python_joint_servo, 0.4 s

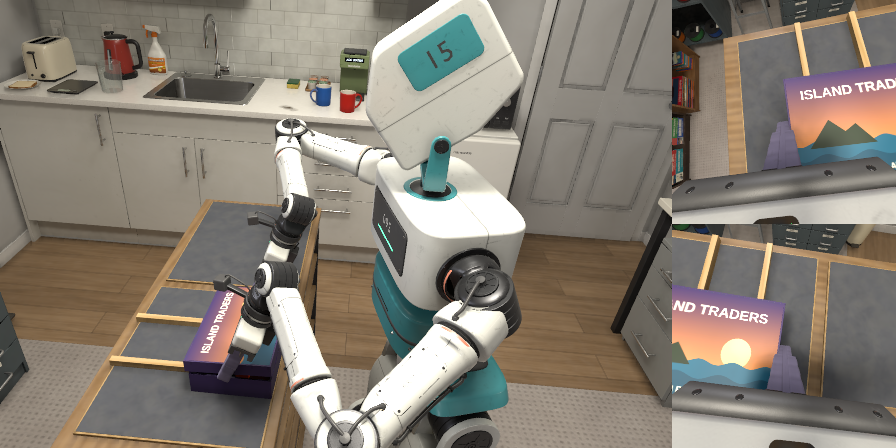R joints 96 47 -104 136 -116 87 108, 398 -184 74, 38 -10 -92, -28 -96 -1, 0. L joints 65 30 -67 117 -128 99 59, 476 79 83, 39 -8 -92, -27 -96 -4, 0. Torso joints 378. Base. Camera 441 796 854, -20 -83 -51, -98 20 5
right.servo_j([1.675, 0.813, -1.809, 2.377, -2.033, 1.518, 1.893])
right.gripper.move(0.000)
left.servo_j([1.132, 0.516, -1.166, 2.035, -2.233, 1.721, 1.024])
left.gripper.move(0.000)
torso.move(0.378)
base.move(0.000, 0.000, 0.000)

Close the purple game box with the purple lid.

right.servo_j([1.663, 0.795, -1.808, 2.374, -2.049, 1.509, 1.909])
left.servo_j([1.119, 0.526, -1.169, 2.048, -2.236, 1.704, 1.024])
